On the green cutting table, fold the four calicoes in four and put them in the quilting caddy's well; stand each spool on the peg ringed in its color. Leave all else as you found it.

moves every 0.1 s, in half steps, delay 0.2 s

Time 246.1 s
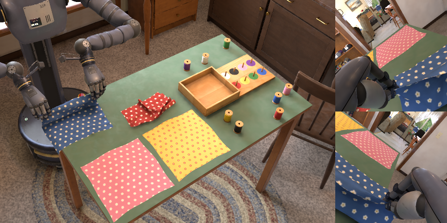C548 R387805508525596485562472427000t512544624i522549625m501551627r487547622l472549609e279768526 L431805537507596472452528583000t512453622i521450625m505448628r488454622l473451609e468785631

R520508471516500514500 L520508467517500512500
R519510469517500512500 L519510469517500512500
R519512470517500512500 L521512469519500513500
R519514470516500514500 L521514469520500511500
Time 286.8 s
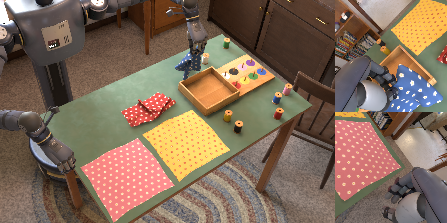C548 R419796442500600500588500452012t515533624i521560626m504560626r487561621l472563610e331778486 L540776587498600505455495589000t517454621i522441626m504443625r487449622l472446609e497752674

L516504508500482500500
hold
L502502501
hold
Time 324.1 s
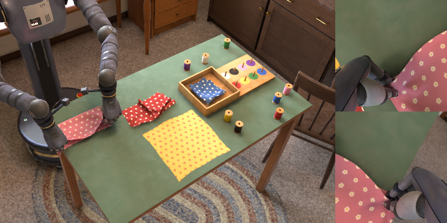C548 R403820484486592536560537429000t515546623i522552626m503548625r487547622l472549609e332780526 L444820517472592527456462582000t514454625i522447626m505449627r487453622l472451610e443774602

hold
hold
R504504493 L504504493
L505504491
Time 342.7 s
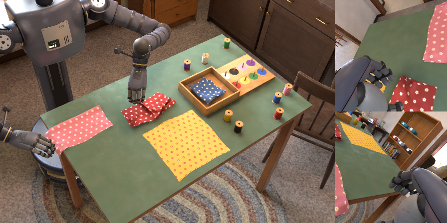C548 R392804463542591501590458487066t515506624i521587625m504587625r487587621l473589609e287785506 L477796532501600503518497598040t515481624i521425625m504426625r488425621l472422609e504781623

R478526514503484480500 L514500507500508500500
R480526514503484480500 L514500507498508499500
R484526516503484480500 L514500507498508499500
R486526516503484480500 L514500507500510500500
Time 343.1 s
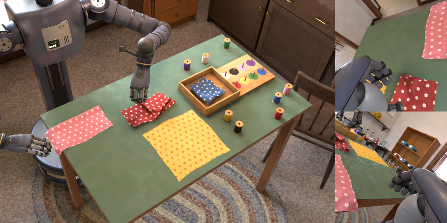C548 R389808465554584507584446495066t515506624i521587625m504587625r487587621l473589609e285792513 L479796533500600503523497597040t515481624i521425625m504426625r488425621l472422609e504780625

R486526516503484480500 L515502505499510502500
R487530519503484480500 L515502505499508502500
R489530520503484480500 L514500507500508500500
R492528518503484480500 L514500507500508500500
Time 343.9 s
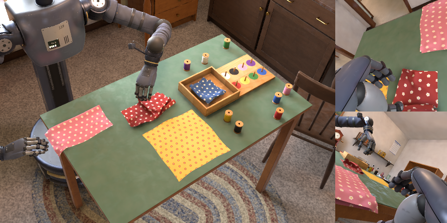C548 R384818473573563525563423509066t515506624i521587625m504587625r487587621l473589609e294809522 L485795536500600501535499594040t515481624i521425625m504426625r488425621l472422609e505779629

R500530519503484480500 L514500509500508500500
R500530519503484480500 L514500509500508500500
R502530520503484480500 L514500509498508499500
R504528518503484480500 L514500509497508501500
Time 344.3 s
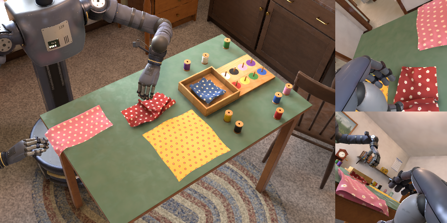C548 R383823478579549536547413515066t515506624i521587625m504587625r487587621l473589609e300815523 L488795537500600501542499591040t515481624i521425625m504426625r488425621l472422609e505779630

R507526517502486482500 L512500508499508502500
R509522516503488484500 L511500506500506500500
R511518512501492492500 L509500505
R509514510 L507500504
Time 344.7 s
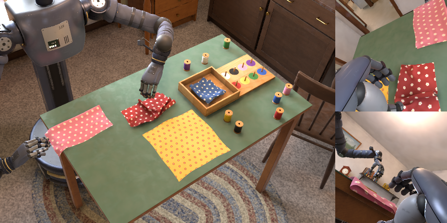C548 R384828482581538545534407517066t515506624i521587625m504587625r487587621l473589609e309818523 L491794539500600500546500589040t515481624i521425625m504426625r488425621l472422609e505779631

R506512508e496498501 L505502504
R504510506 L505500504
R503506503
R502504501
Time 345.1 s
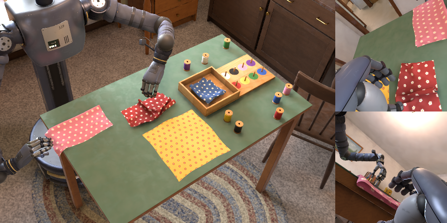C548 R386830485581534548529406518066t515506624i521587625m504587625r487587621l473589609e312819522 L493794540500600500547500588040t515481624i521425625m504426625r488425621l472422609e505778632

hold
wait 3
R499502502 L499502502
R497500503 L497502503
hold
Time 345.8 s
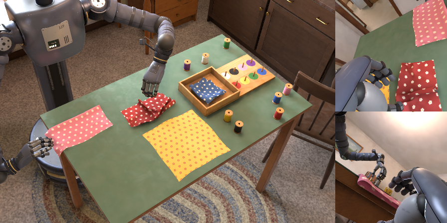C548 R387831485581535548530406518066t515506624i521587625m504587625r487587621l473589609e311819522 L493794540500600500547500588040t515481624i521425625m504426625r488425621l472422609e505778632

L499500502
hold
hold
R513504506
R527504514503500499500
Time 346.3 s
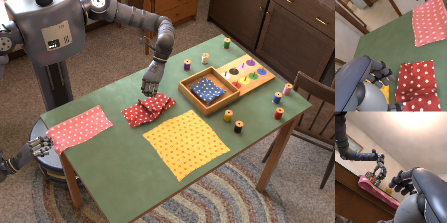C548 R386831485581535548530406518066t515506624i521587625m504587625r487587621l473589609e311819523 L493794541500600500547500588040t515481624i521425625m504426625r488425621l472422609e505778633

R531504519
R529502520
R525500519
R522500516
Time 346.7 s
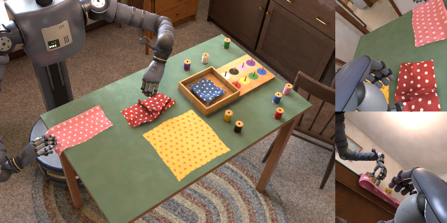C548 R390831488581534548529406517066t515506624i521587625m504587625r487587621l473589609e313821524 L493794541500600500547500588040t515481624i521425625m504426625r488425621l472422609e505778633

R513498511
R503496503t500502500i500499500r500498500l500499500
R496494499t501507500i500497500m500499500
R495492496t500504500i500496500m500497500r500496500
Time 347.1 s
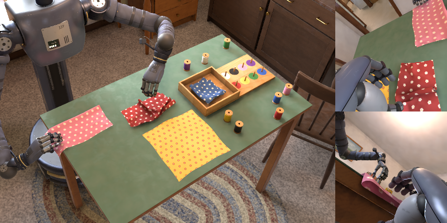C548 R395830491581534548529406517066t515506624i521587625m504587625r487587621l473589609e314822527 L493794541500600500547500588040t515481624i521425625m504426625r488425621l472422609e505778633

R497492497t500506500m500498500l499499499
R497494497t501514499i500492500m500495500r500495500l499498499
R496494499t500502500i500496500m500495500l499502499
R498494499t500501500i500496500m500495500r500495500l500499498
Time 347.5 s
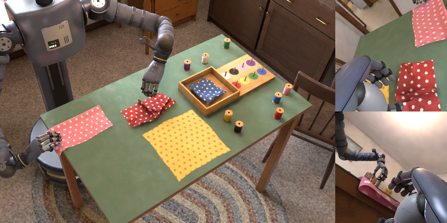C548 R394828491581534548529406517058t515511624i521583625m504585625r487584621l473584611e313822526 L493794541500600500547500588040t515481624i521425625m504426625r488425621l472422609e505778633

R499494497t499498500i500499500m500499500l500499499
R499492497t500507499i500497500r500496500l500494499
R498492499t500502500i500497500m500497500l500498500
R498494499t500503500i500495500m500495500r500495500l500495500
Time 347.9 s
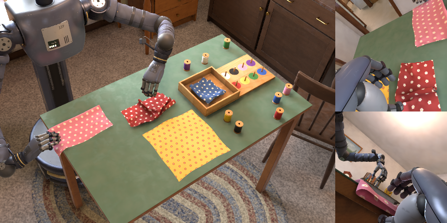C548 R394827490581534548529406517048t515516624i521578625m504580625r487579621l473583610e312822526 L493794541500600500547500588040t515481624i521425625m504426625r488425621l472422609e505778633

R498494499
R498492499t500503500i500495500m500496500r500495500l500495500e489494494
R498494499m500496500l500496500
R496494499t500503500i500495500m500496500r500496500l500495500
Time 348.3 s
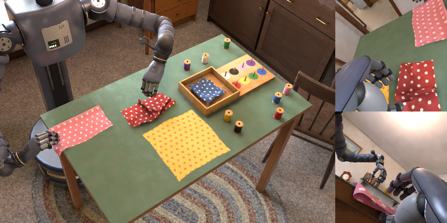C548 R393825490581534548529406517039t515520624i521573625m504576625r487574621l473576609e311821526 L493794541500600500547500588040t515481624i521425625m504426625r488425621l472422609e505778633

R498494499t500503500i500497500m500496500
R499494497t500503500i500496500m500496500r500496500l500495500
R499494497t500503500i500497500m500496500r500497500
R498492499t500503500i500495500m500496500r500495500l500495500
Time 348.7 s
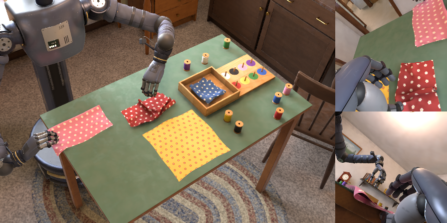C548 R393823490581534548529406517032t515523624i521569625m504572625r487570621l473572609e310821526 L493794541500600500547500588040t515481624i521425625m504426625r488425621l472422609e505778633

R498492499t500503500m500496500l500497500
R498494499t500504500i500495500m500496500r500495500l500496500
R501498503t500504500m500496500l500497500
R506502506t500504500i500495500m500496500r500495500l500495500
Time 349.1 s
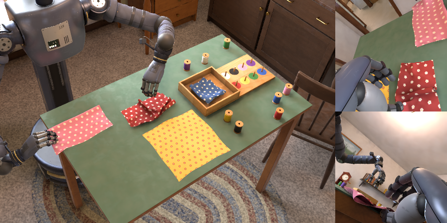C548 R393821490581534548529406517024t515527624i521564625m504567625r487565621l472566609e309820526 L493794540500600500547500588040t515481624i521425625m504426625r488425621l472422609e505778633

R510506508t500504500m500496500
R510508508t500504500i500495500m500496500r500495500l500495500
R505508504t500504500i500495500m500496500r500495500l500495500
R500508500t500504500i500494500m500495500r500495500l500495500
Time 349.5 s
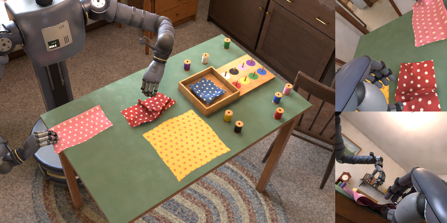C548 R393820490581534548529406517014t515531624i521559626m504562625r487559621l472561609e310821526 L493794541500600500547500588040t515481624i521425625m504426625r488425621l472422609e505778633

Rt500504500i500494499m500495500r500495500l500494500
Rt499504500i500494499m500495500r500495500l500494500
R500504500t499504500i500495499m500495500r500495500l500494500
Rt500505500m500495500r500496500
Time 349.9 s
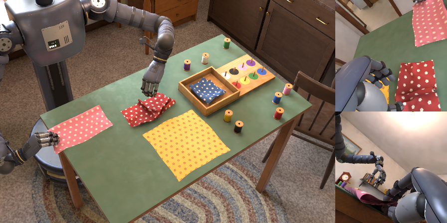C548 R394822491581534548529406517002t516537624i521552626m504556625r487553622l472555609e310821526 L493794541500600500547500588040t515481624i521425625m504426625r488425621l472422609e505778633

R500502500t500507500m500495500
Ri499497499
Rt502517494i499490496m500496498
Rt504529488i498484493m500492496
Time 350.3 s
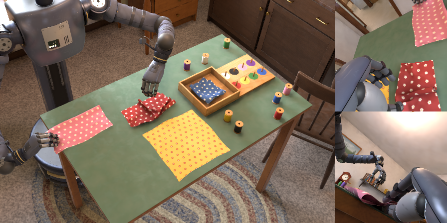C548 R394822491581534548529406517000t514537626i522551626m504551626r487548622l472549609e310821526 L493794541500600500547500588040t515481624i521425625m504426625r488425621l472422609e505778633

Rt505536482i497479490m501490494
Rt505535483
hold
hold
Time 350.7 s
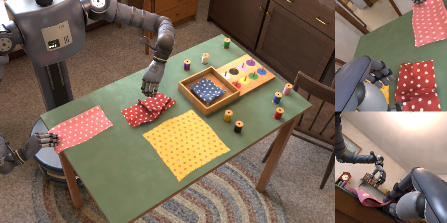C548 R394822491581534548529406517000t514539625i521550626m504550626r487547622l472549609e310821526 L493794541500600500547500588040t515481624i521425625m504426625r488425621l472422609e505778633

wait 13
R500502500499500502500
R502498501495500509500
R503492503490500516500
R505486504488498517500
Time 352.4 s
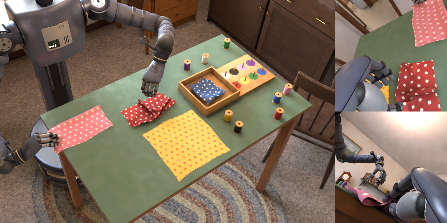C548 R394822491581535548530406517000t514539625i522550626m505551626r487547622l472549609e310821526 L493794541500600500547500588040t515481624i521425625m504426625r488425621l472422609e505778633

R506484506487498519500
R510482508487500519500
R512480508487500519500
R514476509490500518500
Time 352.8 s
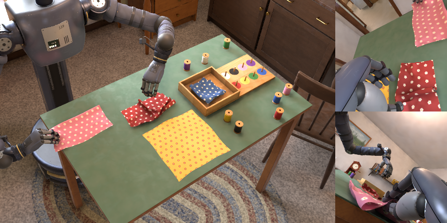C548 R395819492574550545542413526000t514539625i522550626m505551626r487547622l472549609e306818524 L493794541500600500547500588040t515481624i521425625m504426625r488425621l472422609e505778633

R517474512490500518500e481474476
R519476513487500519500
R520476515487498519500
R522476516488498517500
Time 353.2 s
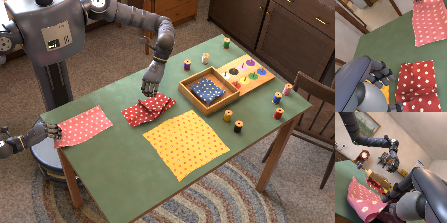C548 R398815494568561541552421532000t514540625i522550626m505551626r487547622l472549609e302814520 L493794541500600500547500588040t515481624i521425625m504426625r488425621l472422609e505778633

R524478517488500517500
R524480517487500519500
R523482519489500520500
R525484519489500520500
